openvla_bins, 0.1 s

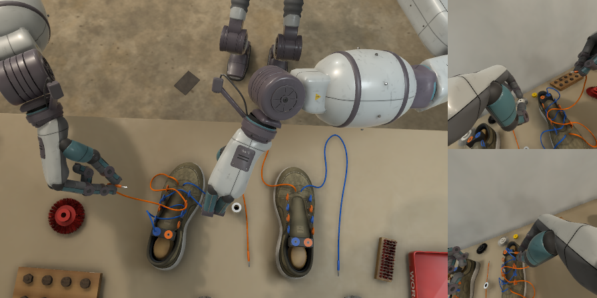R -231 70 808, 73 41 54, -42 90 -11, 0, tips 21 47 153, 25 67 155, 9 56 79. L -26 95 808, -32 50 80, 23 -78 58, 3, tips 24 -41 134, 26 -75 136, 9 -54 93. Base. Camera 1023, -1 -27 -96

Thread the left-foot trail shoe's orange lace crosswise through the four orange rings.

129 118 113 125 136 126 0 128 128 128 128 128 128 128 128 128 128 128 128 128 128 128 6 128 128 128 128 128 128 128 128 128 128 128 128
